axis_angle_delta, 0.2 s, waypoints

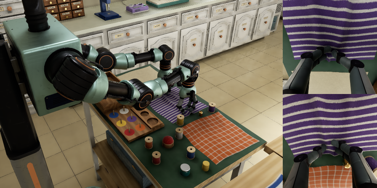R 631 -96 17, 1 0 -100, 100 -2 1, 15, tips 0 -17 146, 12 11 147, -12 21 147. L 641 96 17, 0 0 -100, -100 2 0, 6, tips 0 13 145, 12 -5 147, -12 -15 147. Base. Camera -103 -879 827, 43 71 -56, 85 -53 -2

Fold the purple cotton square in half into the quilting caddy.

right position: 0.1 0.0 -0.1; gripper: 0.8; thumb: 0.0 0.6 0.0; index: 0.0 -0.5 0.0; middle: 0.0 -0.1 -0.1
left position: -0.1 0.0 -0.3; rotation: 0.00 0.99 -0.11 0.2; gripper: 0.0; thumb: 0.0 -0.5 0.0; index: 0.0 0.4 0.0; middle: 0.0 0.5 0.0
base: 0.0 0.0 0.0
